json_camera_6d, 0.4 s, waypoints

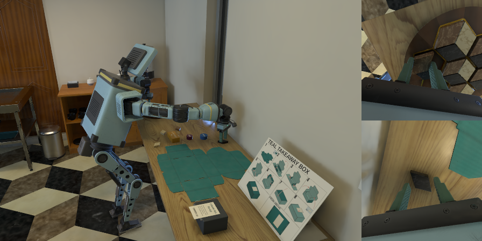R 291 124 1835, 0 92 40, -59 32 -74, 52. L -300 -127 2355, -1 92 40, 98 9 -19, 35. Base. Camera 880, 0 -92 -40
{"right": {"position": [0.291, 0.124, 1.835], "rotation": [0.807, 0.238, -0.540, -0.590, 0.322, -0.740], "gripper": 0.052}, "left": {"position": [-0.300, -0.127, 2.355], "rotation": [0.207, -0.392, 0.896, 0.978, 0.090, -0.186], "gripper": 0.035}, "base": [0.000, 0.000, 0.000]}

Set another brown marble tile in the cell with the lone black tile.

{"right": {"position": [0.292, 0.134, 1.839], "rotation": [0.809, 0.236, -0.539, -0.588, 0.324, -0.741], "gripper": 0.052}, "left": {"position": [-0.301, -0.113, 2.361], "rotation": [0.207, -0.392, 0.896, 0.978, 0.091, -0.186], "gripper": 0.000}, "base": [0.000, 0.000, 0.000]}
